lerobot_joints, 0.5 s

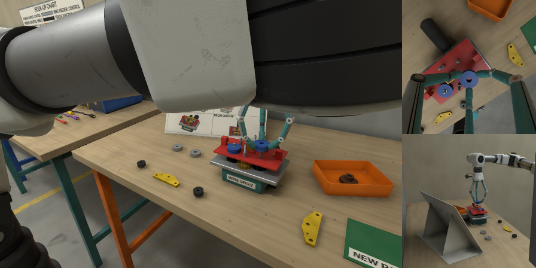R joints -28 102 40 99 -80 94 -5, 462 -452 955, 0 -1 -100, -94 -35 0, 33, tips 0 -23 199, 20 12 199, -20 12 199. Torso joints 268. Base. Camera -4 -593 1205, 74 52 -42, 55 -83 -5
{"j1.pos": -27.8, "j2.pos": 101.8, "j3.pos": 39.7, "j4.pos": 98.7, "j5.pos": -80.3, "j6.pos": 93.5, "j7.pos": -4.6, "grip.pos": 19, "thumb_x.pos": 0.0, "thumb_y.pos": -22.7, "thumb_z.pos": 198.8, "index_x.pos": 19.8, "index_y.pos": 11.7, "index_z.pos": 199.4, "middle_x.pos": -20.2, "middle_y.pos": 12.0, "middle_z.pos": 199.3, "t1.pos": 268.3, "forward.pos": 0.0, "left.pos": 0.0, "turn_left.pos": 0.0}

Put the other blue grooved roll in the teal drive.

{"j1.pos": -29.0, "j2.pos": 101.6, "j3.pos": 38.7, "j4.pos": 99.0, "j5.pos": -80.9, "j6.pos": 91.3, "j7.pos": -4.5, "grip.pos": 11, "thumb_x.pos": 0.0, "thumb_y.pos": -13.2, "thumb_z.pos": 196.2, "index_x.pos": 6.0, "index_y.pos": 2.7, "index_z.pos": 194.4, "middle_x.pos": -6.2, "middle_y.pos": 3.9, "middle_z.pos": 194.8, "t1.pos": 268.3, "forward.pos": 0.0, "left.pos": -0.1, "turn_left.pos": 0.0}
